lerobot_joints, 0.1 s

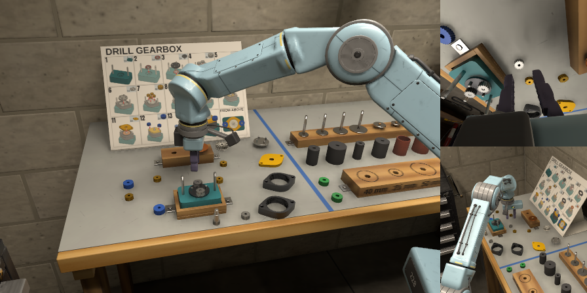R joints 20 50 10 67 -29 75 -39, 679 -166 65, 0 0 -100, 14 -99 0, 27. Torso joints 471. Base. Camera 505 486 506, 15 -85 -50, -98 -18 1
{"j1.pos": 20.1, "j2.pos": 49.8, "j3.pos": 9.9, "j4.pos": 67.0, "j5.pos": -29.2, "j6.pos": 75.3, "j7.pos": -39.4, "grip.pos": 38, "t1.pos": 470.6, "forward.pos": 0.0, "left.pos": 0.0, "turn_left.pos": 0.0}

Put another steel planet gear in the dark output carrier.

{"j1.pos": 20.0, "j2.pos": 50.0, "j3.pos": 9.8, "j4.pos": 67.1, "j5.pos": -29.0, "j6.pos": 74.8, "j7.pos": -38.8, "grip.pos": 38, "t1.pos": 470.6, "forward.pos": 0.0, "left.pos": 0.0, "turn_left.pos": 0.0}
